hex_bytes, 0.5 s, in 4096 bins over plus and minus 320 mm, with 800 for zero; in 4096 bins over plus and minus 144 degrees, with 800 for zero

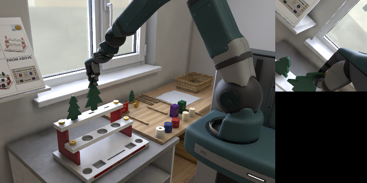R -178 322 966, -4 100 3, -74 -5 68, 0, tips 15 36 124, 16 54 126, 6 45 63. Base. Camera 1439, 1 35 94, 100 -3 0

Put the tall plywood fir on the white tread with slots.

7F584084F7F7801803FEA800800800800800800800800800802800800
